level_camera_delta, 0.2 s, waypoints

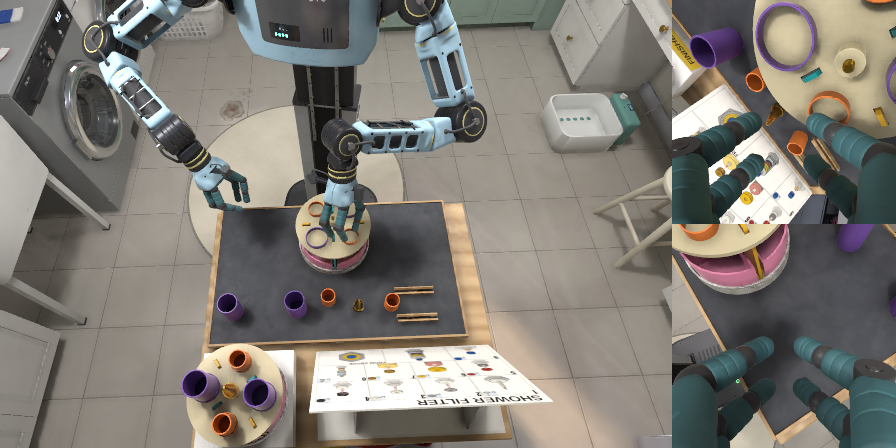R -258 868 528, 46 85 -26, -50 0 -87, 14, tips 19 -15 131, 19 15 131, -19 15 131, -19 -15 131. L 4 835 435, 1 89 -45, 53 38 76, 32, tips 18 24 131, 19 -24 131, -19 -23 131, -19 24 131. Base. Camera 1034, -1 88 47, 100 1 0

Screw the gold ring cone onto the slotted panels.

R500500500500500500501t500500500i500500500m500501500r500499500 L511511472513452521501t500500500i500499500m500500499r500500500 B500500500
